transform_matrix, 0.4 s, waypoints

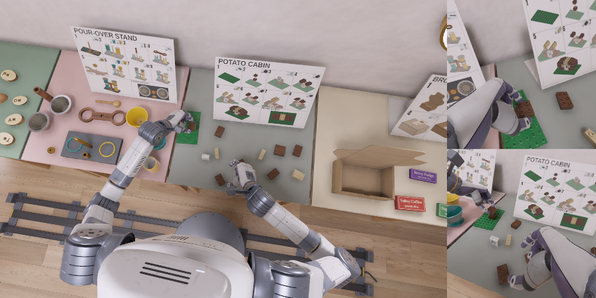R 368 -69 922, 0 50 -87, 100 -1 -1, 40, tips 15 9 124, 15 84 125, 6 44 74, -10 40 66, -22 39 59. L 559 131 873, 1 -47 -88, -100 -2 0, 14, tips 15 -26 124, 16 -67 126, 6 -44 64, -10 -41 57, -22 -41 52. Base. Camera 198 -68 1904, 26 4 -96, 15 -99 0
right matrix: 0.009 1.000 -0.002 0.368 0.869 -0.007 0.495 -0.069 0.495 -0.006 -0.869 0.922; gripper: 0.040; thumb: 0.015 0.009 0.124; index: 0.015 0.084 0.125; middle: 0.006 0.044 0.074; ring: -0.010 0.040 0.066; little: -0.022 0.039 0.059
left matrix: 0.021 -1.000 0.006 0.559 -0.882 -0.021 -0.470 0.131 0.470 0.004 -0.883 0.873; gripper: 0.014; thumb: 0.015 -0.026 0.124; index: 0.016 -0.067 0.126; middle: 0.006 -0.044 0.064; ring: -0.010 -0.041 0.057; little: -0.022 -0.041 0.052
base: 0.000 0.000 0.000

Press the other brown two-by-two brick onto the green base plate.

right matrix: 0.009 1.000 -0.002 0.368 0.868 -0.007 0.496 -0.069 0.496 -0.006 -0.868 0.922; index: 0.016 0.085 0.125; little: -0.021 0.040 0.059
left matrix: 0.062 -0.998 0.034 0.579 -0.882 -0.071 -0.467 0.141 0.468 -0.001 -0.884 0.855; gripper: 0.000; thumb: 0.016 -0.042 0.120; index: 0.017 -0.052 0.121; middle: 0.006 -0.045 0.063; ring: -0.011 -0.043 0.055; little: -0.021 -0.041 0.051
